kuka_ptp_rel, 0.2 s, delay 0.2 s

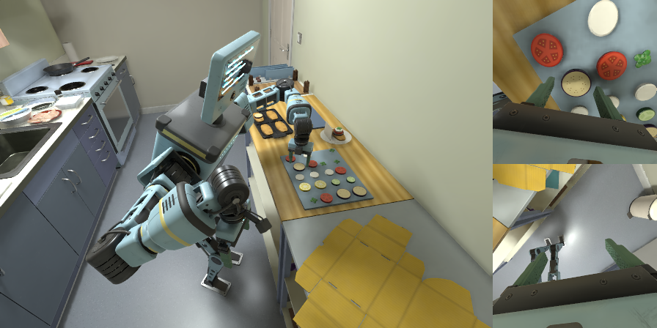R joints 157 77 -96 113 112 -115 41, 378 -411 256, 0 0 -100, 0 -100 0, 110. L joints -48 124 71 123 93 -80 151, 425 245 44, 0 0 -100, 100 -9 0, 75. Torso joints 391. Base. Camera 565 -743 823, -31 72 -62, 93 36 -6

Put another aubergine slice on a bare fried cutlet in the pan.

L: PTP_REL {A1 -0.38, A2 0.35, A3 -0.02, A4 -0.69, A5 0.29, A6 0.37, A7 -0.38}
L: GRIP(66.6)
